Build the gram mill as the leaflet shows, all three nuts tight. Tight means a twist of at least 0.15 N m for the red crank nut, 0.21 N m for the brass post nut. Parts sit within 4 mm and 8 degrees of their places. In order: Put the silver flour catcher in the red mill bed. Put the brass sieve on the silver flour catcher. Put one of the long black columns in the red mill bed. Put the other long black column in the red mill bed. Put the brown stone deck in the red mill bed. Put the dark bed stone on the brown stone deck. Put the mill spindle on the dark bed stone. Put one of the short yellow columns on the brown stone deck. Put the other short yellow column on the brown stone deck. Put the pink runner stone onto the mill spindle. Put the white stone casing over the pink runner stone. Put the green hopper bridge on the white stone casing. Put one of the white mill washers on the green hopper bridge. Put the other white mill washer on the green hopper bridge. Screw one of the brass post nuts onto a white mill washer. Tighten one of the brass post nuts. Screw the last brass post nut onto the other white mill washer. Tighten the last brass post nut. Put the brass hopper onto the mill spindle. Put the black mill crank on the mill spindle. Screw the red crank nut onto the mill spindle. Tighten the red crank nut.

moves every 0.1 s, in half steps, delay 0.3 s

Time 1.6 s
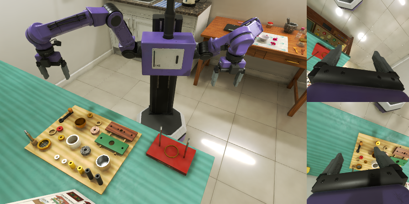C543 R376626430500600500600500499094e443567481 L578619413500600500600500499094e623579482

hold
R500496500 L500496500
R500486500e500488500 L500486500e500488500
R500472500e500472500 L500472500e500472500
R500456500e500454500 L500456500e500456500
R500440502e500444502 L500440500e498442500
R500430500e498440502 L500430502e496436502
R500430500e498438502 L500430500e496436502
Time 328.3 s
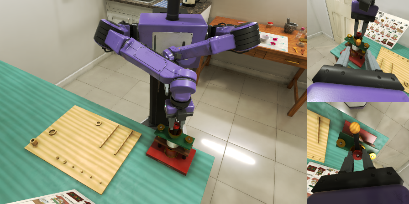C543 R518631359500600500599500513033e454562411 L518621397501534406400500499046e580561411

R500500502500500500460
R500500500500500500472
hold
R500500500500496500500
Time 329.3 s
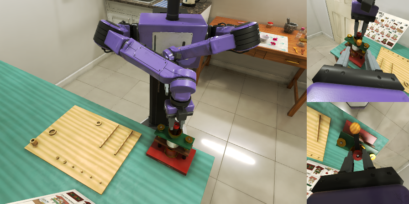C543 R518631359500600500597500525028e453563411 L518621397501534406400500499046e580561411

R502500494500416498500
R502500494500416498500
R502500494498416498500e492528492
R502500496498420498500
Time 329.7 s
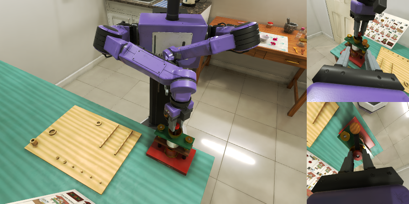C543 R518631359500600500578500562028e452567409 L518621397501534406400500499046e580561411

R502500496498440500500
R502500498500462500500
hold
hold
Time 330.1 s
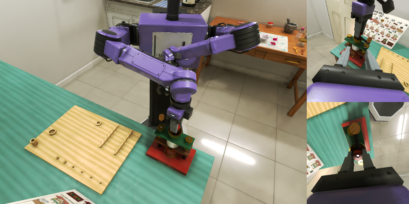C543 R518631358500600500550500587028e451570409 L518621397501534406400500499046e580561411

hold
R500500500498500498500
hold
hold
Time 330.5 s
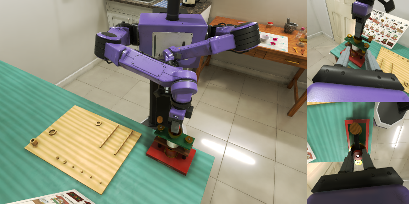C543 R518631358500600500535500594028e451571408 L518621397501534406400500499046e580561411

hold
R500500498500500500518
hold
hold
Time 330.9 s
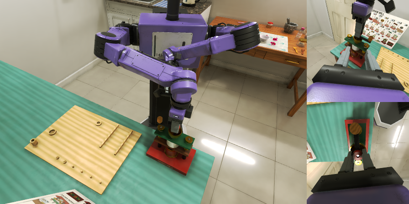C543 R518631358500600500535500594028e451571408 L518621397501534406400500499046e580561411

hold
R500496502
R496474510
R490450518
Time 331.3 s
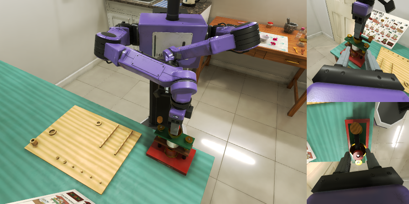C543 R518631358500600500535500594046e451571408 L518621397501534406400500499046e580561411

R481426536e464460517
R473418555e451454523
R465416567e441452527
R462422571
R462430571
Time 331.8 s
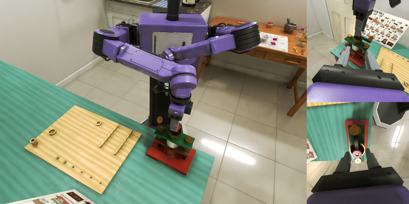C543 R517624361500600500535500594046e447566410 L518621397501534406400500499046e580561411

R465438567
R475456549
R485474530
hold
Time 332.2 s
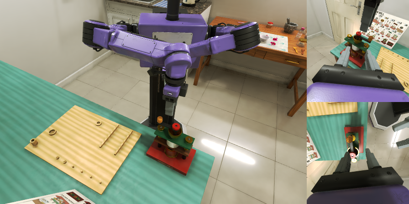C543 R511613371501600499535501594046e438559415 L518621397500534406400500500046e580561411

hold
hold
hold
hold
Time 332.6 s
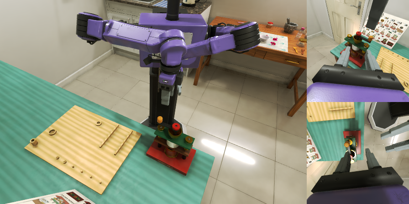C543 R509609376501600499535500594046e436557417 L518621397501534406400500499046e580561411

hold
hold
hold
hold
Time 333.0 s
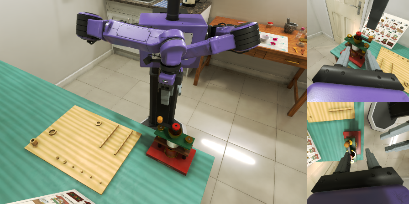C543 R509609376500600500535500594046e436557417 L518621397501534406400500499046e580561411

hold
hold
hold
hold
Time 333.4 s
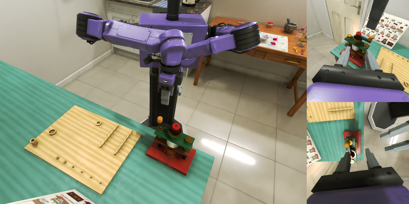C543 R509609376500600500535500594046e436557417 L518621397501534406400500499046e580561411

done
